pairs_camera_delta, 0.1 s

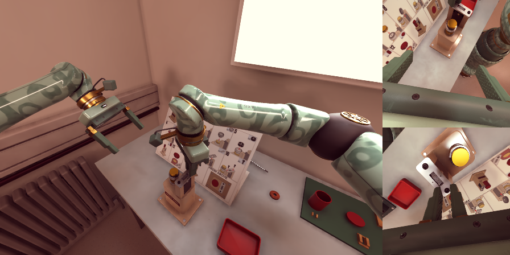R -1 124 427, 0 80 59, -44 -53 72, 15. L -195 28 440, 62 74 28, -32 56 -76, 110. Base. Camera 543, 0 -81 -59

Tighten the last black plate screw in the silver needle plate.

R: position x=+0 y=-1 z=+0 rotation rx=+0.0 ry=-12.9 rz=-9.5 | L: position x=+0 y=+0 z=+0 | base forward=+0 left=+0 turn_left=+0.0
